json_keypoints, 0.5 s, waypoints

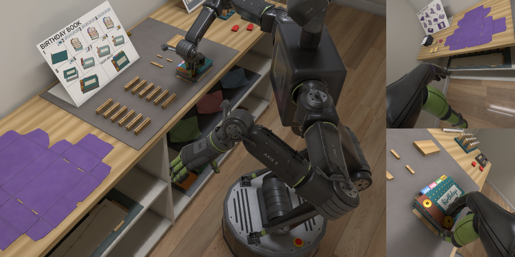R 394 -353 856, 0 0 -100, -39 -92 0, 33, tips 15 23 124, 23 71 125, 6 71 126, -10 40 66, -21 39 60. L 402 391 1098, 0 -1 -100, -100 0 0, 96, tips 15 12 123, 21 -106 124, 4 -106 125, -13 -107 122, -28 -104 102. Base. Camera 415 1070 1990, -1 -69 -73, -100 3 -2
{"right": {"points": [393.1, -353.1, 975.6, 403.8, -328.7, 855.7, 383.4, -377.5, 855.6], "thumb": [15.1, 23.0, 124.1], "index": [23.3, 70.8, 125.5], "middle": [6.4, 71.1, 125.6], "ring": [-9.9, 40.1, 66.1], "little": [-21.1, 39.4, 59.7]}, "left": {"points": [402.2, 391.4, 1217.5, 344.2, 390.5, 1097.5, 460.2, 391.0, 1097.5], "thumb": [15.1, 12.0, 123.1], "index": [21.1, -105.7, 124.2], "middle": [4.0, -106.2, 125.3], "ring": [-12.5, -106.9, 121.5], "little": [-28.1, -104.4, 102.2]}, "base": [0.0, 0.0, 0.000]}

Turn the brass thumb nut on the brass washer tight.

{"right": {"points": [392.7, -353.5, 975.8, 375.0, -333.9, 855.7, 411.8, -372.0, 855.8], "thumb": [14.4, 23.1, 124.1], "index": [23.3, 70.7, 125.5], "middle": [6.4, 71.0, 125.7], "ring": [-9.9, 40.0, 66.1], "little": [-21.8, 39.5, 59.2]}, "left": {"points": [401.7, 389.7, 1218.5, 343.4, 389.8, 1098.6, 459.4, 389.8, 1098.3]}, "base": [-0.5, -0.1, 0.000]}
